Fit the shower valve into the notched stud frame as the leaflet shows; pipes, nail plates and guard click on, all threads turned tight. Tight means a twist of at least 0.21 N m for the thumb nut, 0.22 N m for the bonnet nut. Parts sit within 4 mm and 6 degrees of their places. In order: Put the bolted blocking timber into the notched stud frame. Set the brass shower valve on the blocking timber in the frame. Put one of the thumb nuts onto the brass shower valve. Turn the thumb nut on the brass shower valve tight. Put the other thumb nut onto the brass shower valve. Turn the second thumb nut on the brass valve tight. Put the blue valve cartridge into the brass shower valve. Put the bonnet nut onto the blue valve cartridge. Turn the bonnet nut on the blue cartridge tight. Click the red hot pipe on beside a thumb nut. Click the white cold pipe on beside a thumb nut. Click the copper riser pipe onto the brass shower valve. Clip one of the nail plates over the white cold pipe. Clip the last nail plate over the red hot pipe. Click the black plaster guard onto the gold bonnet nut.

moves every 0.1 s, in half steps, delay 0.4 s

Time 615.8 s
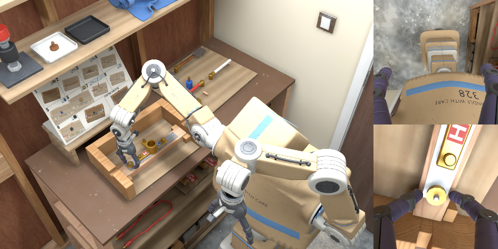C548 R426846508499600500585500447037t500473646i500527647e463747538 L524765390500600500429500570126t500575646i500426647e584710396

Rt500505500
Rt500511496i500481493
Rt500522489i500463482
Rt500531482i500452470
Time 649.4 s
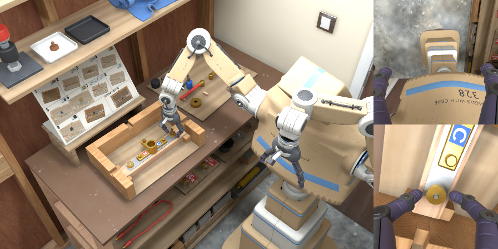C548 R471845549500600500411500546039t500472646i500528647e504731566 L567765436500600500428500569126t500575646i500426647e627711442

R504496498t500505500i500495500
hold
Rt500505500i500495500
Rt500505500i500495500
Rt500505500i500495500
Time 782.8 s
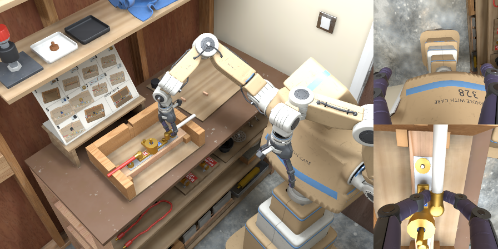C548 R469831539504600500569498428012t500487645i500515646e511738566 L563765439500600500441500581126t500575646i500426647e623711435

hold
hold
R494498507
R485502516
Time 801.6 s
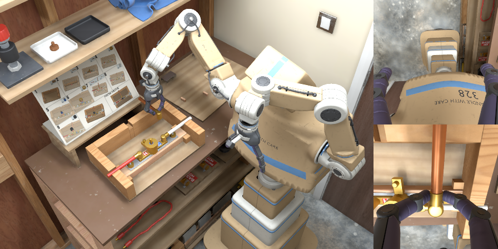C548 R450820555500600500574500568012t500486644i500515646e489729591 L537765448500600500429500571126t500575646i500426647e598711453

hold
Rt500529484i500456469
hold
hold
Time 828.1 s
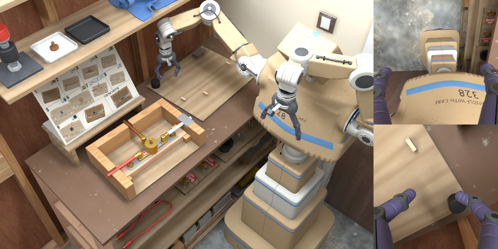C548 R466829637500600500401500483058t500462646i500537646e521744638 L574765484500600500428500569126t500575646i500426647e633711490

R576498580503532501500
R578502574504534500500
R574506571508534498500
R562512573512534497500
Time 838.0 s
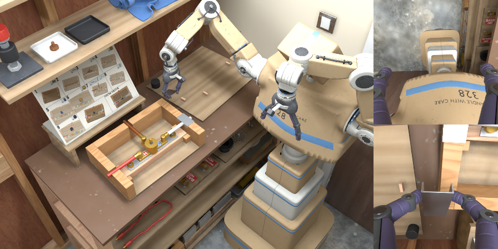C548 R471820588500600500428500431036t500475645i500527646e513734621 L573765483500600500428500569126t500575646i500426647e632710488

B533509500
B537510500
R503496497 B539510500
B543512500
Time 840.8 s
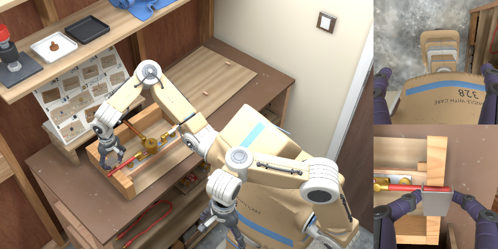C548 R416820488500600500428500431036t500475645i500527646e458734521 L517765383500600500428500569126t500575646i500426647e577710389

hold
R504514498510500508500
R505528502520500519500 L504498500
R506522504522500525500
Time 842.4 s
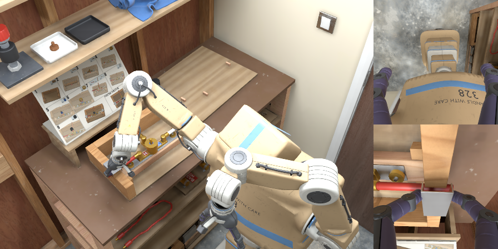C548 R416831489471591529428499431036t500475645i500527646e451732507 L517765383500600500428500569126t500575646i500426647e577710389

R500496500
hold
hold
hold
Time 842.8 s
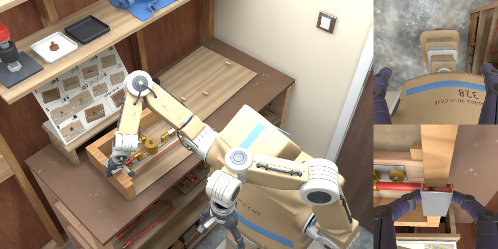C548 R416831489471591529428499431036t500474646i500527646e451732507 L517765383500600500428500569126t500575646i500426647e577710389

R504500500502500499500
R507506501504500498500
R507508501
R504506500
R503504501
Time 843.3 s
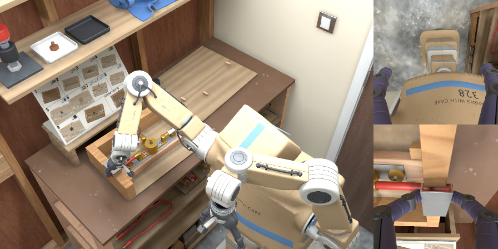C548 R416831489472591529428500431036t500474646i500527646e451732506 L517765383500600500428500569126t500575646i500426647e577710389

R502502499
R504502498
R504502498
R504504500
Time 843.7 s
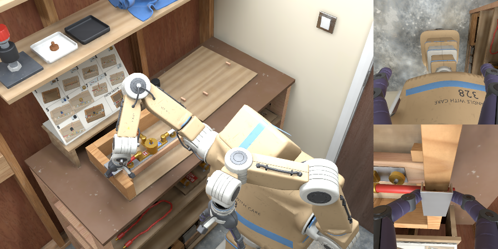C548 R416833489472591530428501431036t500474646i500527646e449733505 L517765383500600500428500569126t500575646i500426647e577710389

R503504501
hold
hold
hold
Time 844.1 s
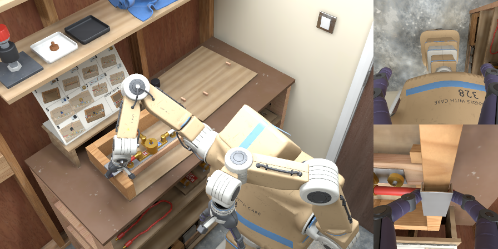C548 R416835489472591530428501431036t500474646i500527646e449734505 L517765383500600500428500569126t500575646i500426647e577710389

R504506500
R503516501501500502500
R503518501
R503516501
R504514500
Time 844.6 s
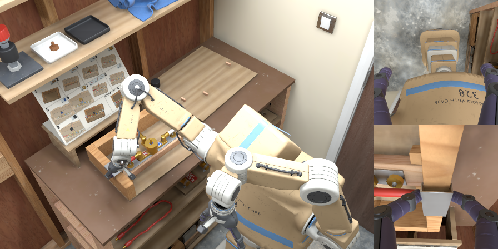C548 R416836489472591530428501431036t500474646i500527646e448735504 L517765383500600500428500569126t500575646i500426647e577710389

R503518501
R503518501t500534484i500454475
hold
R503508503
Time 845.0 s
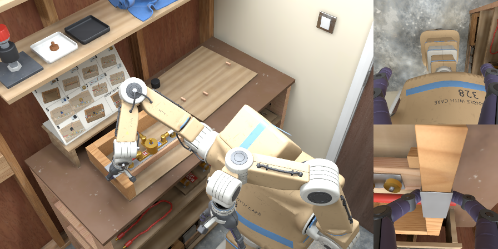C548 R416839489471590531428500431036t500474646i500526645e446736503 L518765383500600500428500569126t500575646i500426647e577710389

R503498503
R503492501
R503488501
hold
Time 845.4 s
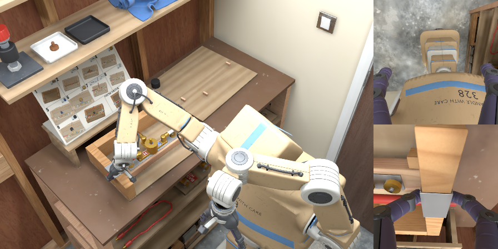C548 R416839489471591531428501431036t500474645i500526645e446736503 L518765383500600500428500569126t500575646i500426647e577711389

hold
hold
R503490501
Rt500526490i500463484
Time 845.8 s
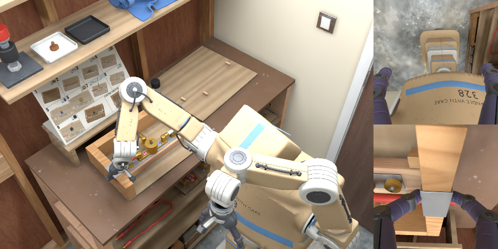C548 R416838489472591530428501431036t500474645i500527645e447736504 L517765383500600500428500569126t500575646i500426647e577711389

Rt500509498i500486497
Rt500499500i500501500
Rt500497500i500503500
Rt500496499i500504499
Rt500492500i500507500
hold
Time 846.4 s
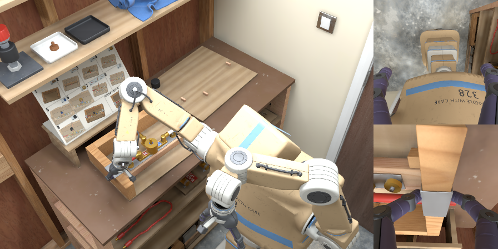C548 R416838489472591530428500431037t500473646i500527646e447736504 L517765383500600500428500569126t500575646i500426647e577710389

Rt500496501i500503501
Rt500499500
hold
hold
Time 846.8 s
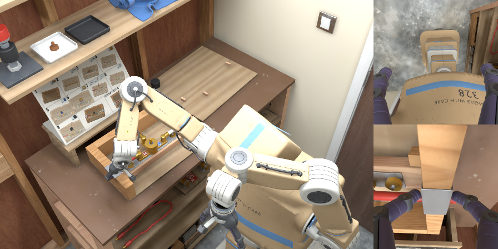C548 R416837489472591531428501431050t500467646i500533646e447735504 L517765383500600500428500569126t500575646i500426647e577710389

R503468501t500496500i500504500
R503438501
R504426500496498500500
R503430501490500498500
R499446503479500497500
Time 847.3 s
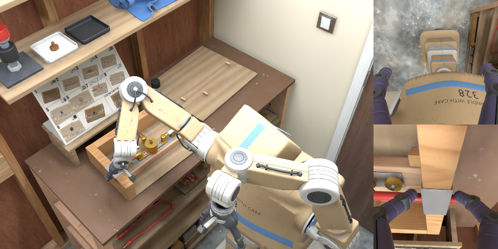C548 R416835490472591531428501431055t500464646i500535647e448734504 L517765383500600500428500569126t500575646i500426647e577710389

R495464504470498496500
R495482504467496495500
R497492503469494494500
R500496500479496497500
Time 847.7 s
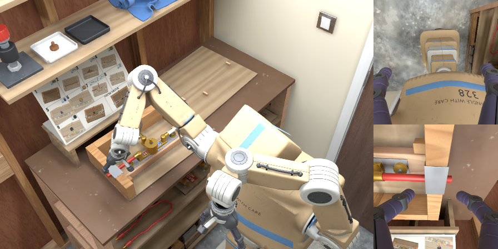C548 R416822489472593523428496431061t500461646i500538647e457730515 L518765383500600500428500569126t500575646i500426647e577710389

hold
hold
hold
hold
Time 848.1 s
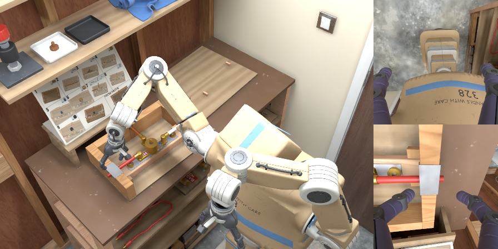C548 R415820490476597501430483430061t500461646i500539647e463737530 L517765383500600500428500569126t500575646i500426647e577710389

B495499500
B485497500
B474495500
B463493501
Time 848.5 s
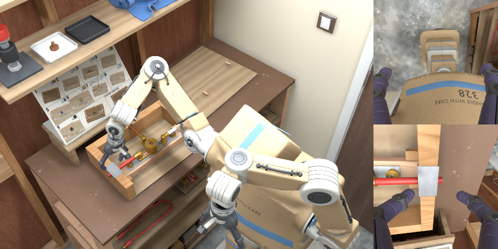C548 R415820489476597501430483431061t500461646i500539647e463737530 L517765383500600500428500569126t500575646i500426647e577710389

B453491501
B446490500
B440489500
B435488501
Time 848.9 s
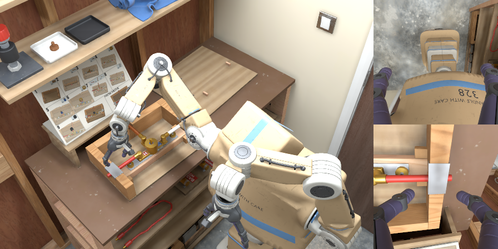C548 R420820498476597501430483431061t500461646i500539647e469738539 L523765391500600500428500569126t500575646i500426647e583710398

B432487501
B434488500
B433488500
B437488501
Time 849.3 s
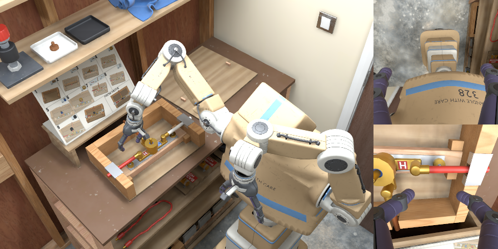C548 R434820519476597501430483430061t500461646i500539647e483737560 L537765412500600500428500569126t500575646i500426647e597710419

B443489501
B452491500
B460493500
B470494500
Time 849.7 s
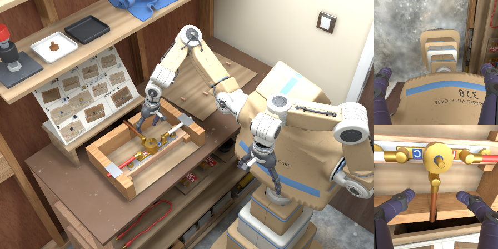C548 R450820542476597501430483430061t500461646i500539647e498737583 L553765436500600500428500569126t500575646i500426647e612710442

B481496500
B492498500
hold
hold
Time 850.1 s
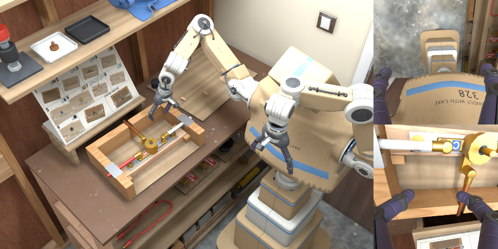C548 R459820557475597501430483430061t500461646i500539647e507737598 L563765451500600500428500569126t500575646i500426647e622710457

hold
hold
hold
R498508529502498499500 L504498500
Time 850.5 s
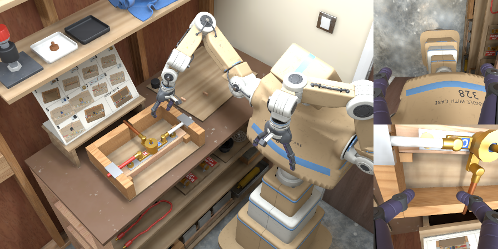C548 R460820559476597501430483430061t500461646i500539647e508737600 L563765452500600500428500569126t500575646i500426647e623710459

R492522559504496498500
R489530582506494499500
R487532596509492500500
R487526605511490499500
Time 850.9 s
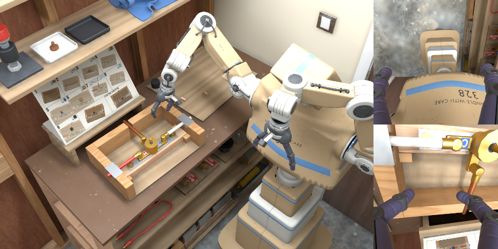C548 R460821561476597501431484430061t500461646i500539647e509738601 L563765453500600500428500569126t500575646i500426647e623710459

R486516608511488499500
R486506608511488499500
R485502610513490499500
R483498611512490497500
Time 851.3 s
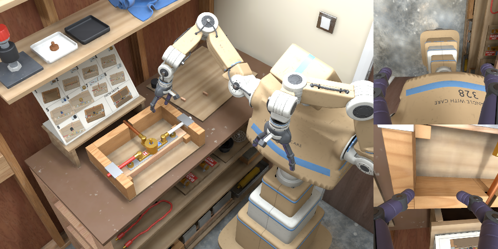C548 R456828580477597505435488425061t500461646i500539647e513742608 L563765453500600500428500569126t500575646i500426647e623710459

R484498613510488498500
R485498610508488498500
R484502609507488497500
R484512609505488496500
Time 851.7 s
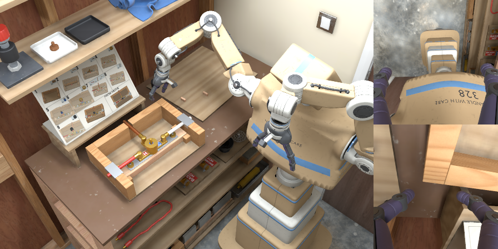C548 R452829604478597510441495419061t500461646i500539647e517742610 L563765452500600500428500569126t500575646i500426647e623710458

R485524606503488497500
R485532597501490497500
R488534585500492500500
R491536568500492500500
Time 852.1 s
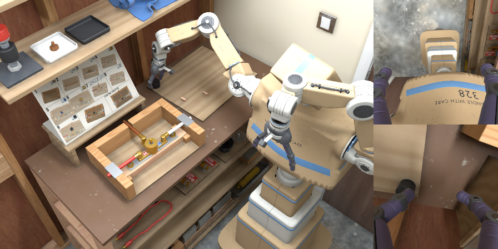C548 R448831627480597511449499414061t500461646i500539647e514745610 L563765452500600500428500569126t500575646i500426647e623710458

R494532545
R497520523
R501506506
R504498498501500502500
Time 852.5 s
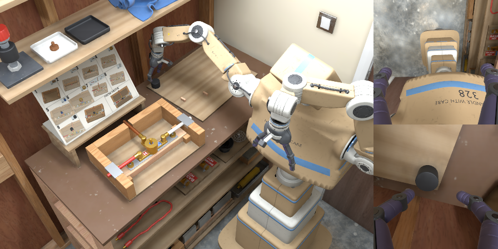C548 R444839645481598509455499411061t500461646i500539647e506755609 L563765453500600500428500569126t500575646i500426647e623710458

hold
hold
hold
hold
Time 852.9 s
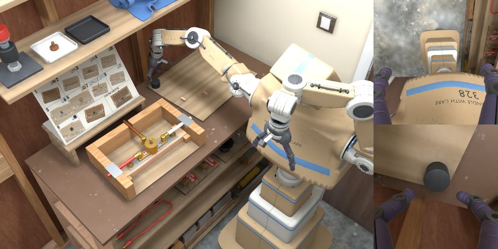C548 R444842648481598509455500410061t500461646i500539647e504759609 L563765452500600500428500569126t500575646i500426647e623710458

hold
R504498500
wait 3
R507518497
R508538494
